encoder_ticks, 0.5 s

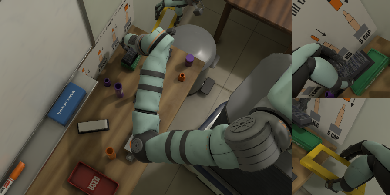R joints 88 43 -106 95 -155 26 -84, 525 -21 60, -11 36 -92, 94 34 2, 54, tips 13 10 105, 18 76 106, 3 76 105. L joints 44 36 -40 109 54 -110 99, 525 151 93, 0 0 -100, -99 -17 0, 26, tips 13 -21 104, 18 -59 105, 4 -59 105. Torso joints 225. Base. Camera 136 515 1234, 21 -23 -95, -74 -67 0
3048,2537,847,3130,288,2348,1094,54,13,10,105,18,76,106,3,76,105,2543,2460,1592,3285,2657,794,3173,26,13,-21,104,18,-59,105,4,-59,105,225,0,0,2048

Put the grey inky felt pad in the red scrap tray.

3048,2537,847,3130,288,2348,1094,39,12,29,101,17,68,107,4,65,104,2407,2730,1738,3470,2824,1029,2834,11,14,-32,102,18,-52,103,4,-53,104,225,0,0,2048
